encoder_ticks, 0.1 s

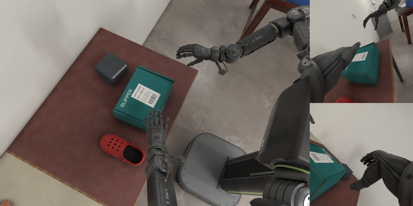R joints 25 74 -59 128 -43 -30 105, 485 -198 197, 64 28 -71, 65 29 70, 70, tips 13 -2 104, 18 81 105, 3 81 106, -10 81 103, -23 81 89. L joints 107 60 -140 121 -38 2 127, 435 132 168, 4 -34 -94, -56 77 -30, 23, tips 46 -87 63, 22 -118 85, 4 -129 86, -15 -122 82, -33 -103 72. Torso joints 760. Base. Camera 405 340 966, 12 -36 -93, -89 -45 6
2328,2884,1379,3505,1564,1704,3247,70,13,-2,104,18,81,105,3,81,106,-10,81,103,-23,81,89,3271,2730,460,3424,1611,2073,3493,23,46,-87,63,22,-118,85,4,-129,86,-15,-122,82,-33,-103,72,760,0,0,2048

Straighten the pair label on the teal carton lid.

done
